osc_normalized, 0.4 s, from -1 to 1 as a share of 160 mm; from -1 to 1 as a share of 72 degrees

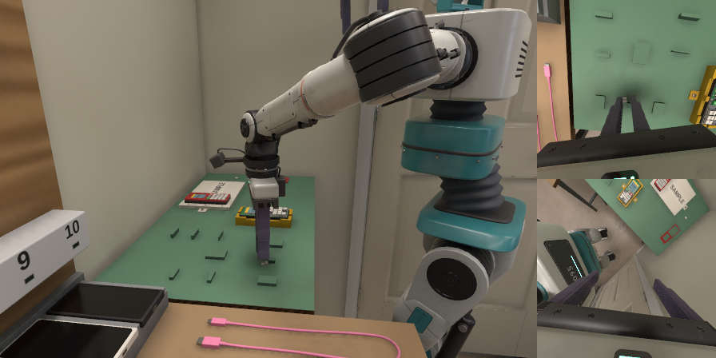R 313 -26 504, -4 -11 -99, 92 -40 1, 128. L 279 455 33, 0 -1 -100, 73 -69 0, 18. Base. Camera -126 938 388, 60 -74 -30, -78 -63 0

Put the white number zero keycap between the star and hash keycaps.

[0.000, 0.000, 0.000, 0.000, 0.000, 0.000, -1.00, -0.012, 0.027, -0.026, 0.001, 0.001, -0.021, 0.71, 0.000, 0.000, 0.000]
